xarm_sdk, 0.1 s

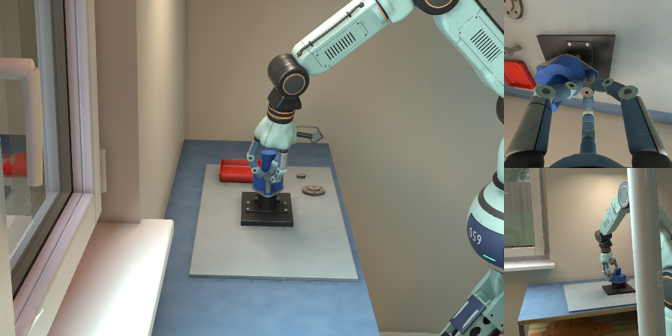R 517 -180 125, 4 -26 -97, 78 61 -13, 17, tips 0 -17 147, 15 8 146, -13 8 146. Base. Camera 1174 1484 781, -33 -88 -34, -94 34 3
arm.set_servo_cartesian([517.2, -180.0, 124.7, -172.4, 13.2, 129.8])
arm.set_gripper_position(103)
arm.move_thumb(0.0, -17.4, 146.6)
arm.move_index(14.5, 8.5, 146.4)
arm.move_middle(-13.2, 8.2, 146.3)
base.move(0.0, 0.0, 0.0)

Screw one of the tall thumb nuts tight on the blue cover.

arm.set_servo_cartesian([518.4, -180.3, 124.7, -172.4, 13.2, 101.3])
arm.set_gripper_position(13)
arm.move_thumb(0.0, -11.4, 143.6)
arm.move_index(7.5, 3.5, 142.4)
arm.move_middle(-7.2, 3.8, 142.8)
base.move(-0.1, 0.1, 0.0)
